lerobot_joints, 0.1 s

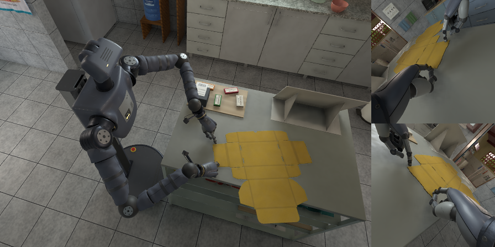R joints 36 41 -42 103 47 -59 9, 574 -160 873, 11 7 -99, 83 54 13, 0, tips 33 78 95, 29 109 121, 6 40 64, -10 38 59, -22 37 54. L joints 72 40 -95 108 36 -49 56, 545 70 870, 10 -5 -99, -85 51 -11, 0, tips 33 -78 95, 29 -110 122, 6 -40 64, -10 -38 59, -22 -37 55. Torso joints 699. Base. Camera 510 -628 2002, -8 56 -83, 99 16 1
{"right_j1.pos": 35.6, "right_j2.pos": 40.6, "right_j3.pos": -41.9, "right_j4.pos": 102.8, "right_j5.pos": 46.6, "right_j6.pos": -58.6, "right_j7.pos": 9.3, "right_grip.pos": 0, "right_thumb_x.pos": 33.0, "right_thumb_y.pos": 77.9, "right_thumb_z.pos": 94.5, "right_index_x.pos": 28.7, "right_index_y.pos": 108.9, "right_index_z.pos": 121.2, "right_middle_x.pos": 5.7, "right_middle_y.pos": 40.1, "right_middle_z.pos": 63.9, "right_ring_x.pos": -9.7, "right_ring_y.pos": 37.6, "right_ring_z.pos": 58.8, "right_little_x.pos": -22.1, "right_little_y.pos": 37.0, "right_little_z.pos": 54.3, "left_j1.pos": 72.1, "left_j2.pos": 40.4, "left_j3.pos": -94.5, "left_j4.pos": 107.7, "left_j5.pos": 36.3, "left_j6.pos": -48.7, "left_j7.pos": 55.5, "left_grip.pos": 0, "left_thumb_x.pos": 33.1, "left_thumb_y.pos": -78.2, "left_thumb_z.pos": 94.8, "left_index_x.pos": 28.8, "left_index_y.pos": -109.9, "left_index_z.pos": 121.5, "left_middle_x.pos": 5.7, "left_middle_y.pos": -40.2, "left_middle_z.pos": 64.2, "left_ring_x.pos": -9.7, "left_ring_y.pos": -37.8, "left_ring_z.pos": 58.9, "left_little_x.pos": -21.9, "left_little_y.pos": -37.2, "left_little_z.pos": 54.7, "t1.pos": 699.3, "forward.pos": 0.0, "left.pos": 0.0, "turn_left.pos": 0.0}

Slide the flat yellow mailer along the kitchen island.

{"right_j1.pos": 32.3, "right_j2.pos": 46.6, "right_j3.pos": -41.2, "right_j4.pos": 107.9, "right_j5.pos": 51.8, "right_j6.pos": -57.8, "right_j7.pos": 5.8, "right_grip.pos": 0, "right_thumb_x.pos": 33.4, "right_thumb_y.pos": 78.6, "right_thumb_z.pos": 94.8, "right_index_x.pos": 28.7, "right_index_y.pos": 101.9, "right_index_z.pos": 123.2, "right_middle_x.pos": 5.7, "right_middle_y.pos": 40.1, "right_middle_z.pos": 63.8, "right_ring_x.pos": -9.7, "right_ring_y.pos": 37.7, "right_ring_z.pos": 58.7, "right_little_x.pos": -21.7, "right_little_y.pos": 37.3, "right_little_z.pos": 54.4, "left_j1.pos": 72.3, "left_j2.pos": 41.8, "left_j3.pos": -96.4, "left_j4.pos": 112.6, "left_j5.pos": 38.4, "left_j6.pos": -47.2, "left_j7.pos": 51.4, "left_grip.pos": 0, "left_thumb_x.pos": 33.1, "left_thumb_y.pos": -78.1, "left_thumb_z.pos": 94.7, "left_index_x.pos": 29.5, "left_index_y.pos": -104.0, "left_index_z.pos": 122.9, "left_middle_x.pos": 5.7, "left_middle_y.pos": -40.2, "left_middle_z.pos": 64.2, "left_ring_x.pos": -9.9, "left_ring_y.pos": -37.8, "left_ring_z.pos": 58.5, "left_little_x.pos": -21.8, "left_little_y.pos": -37.2, "left_little_z.pos": 54.7, "t1.pos": 700.2, "forward.pos": 0.0, "left.pos": 0.0, "turn_left.pos": 0.0}
